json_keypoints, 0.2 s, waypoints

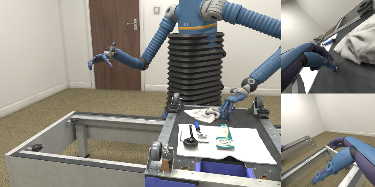R 841 -1 278, 25 85 -47, 97 -24 9, 116, tips 15 -27 139, 23 111 142, 6 111 142, -11 111 137. L 378 661 21, 32 1 -95, -95 -3 -32, 21, tips 14 -23 144, 24 -59 142, 6 -59 142, -9 -32 71. Camera 1417 1496 517, -49 -83 -27, -86 51 -2
{"right": {"points": [811.5, -101.9, 334.7, 775.6, 15.6, 271.9, 907.4, -16.6, 284.0], "thumb": [15.0, -27.0, 138.7], "index": [23.0, 110.7, 142.2], "middle": [6.1, 111.0, 142.1], "ring": [-10.6, 111.5, 137.5]}, "left": {"points": [339.3, 659.9, 135.1, 358.5, 660.6, 14.8, 397.2, 661.8, 28.0], "thumb": [14.2, -23.4, 144.3], "index": [23.9, -59.2, 142.1], "middle": [5.9, -59.5, 141.8], "ring": [-8.9, -31.9, 70.6]}}

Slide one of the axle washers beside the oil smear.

{"right": {"points": [811.5, -102.0, 334.7, 775.7, 15.6, 272.1, 907.4, -16.6, 284.3]}, "left": {"points": [362.5, 669.3, 133.7, 382.6, 667.5, 13.7, 420.4, 663.9, 26.8], "thumb": [14.3, -24.4, 144.3], "index": [24.1, -58.6, 142.2], "middle": [5.9, -59.7, 141.9], "ring": [-8.9, -31.9, 70.7]}}
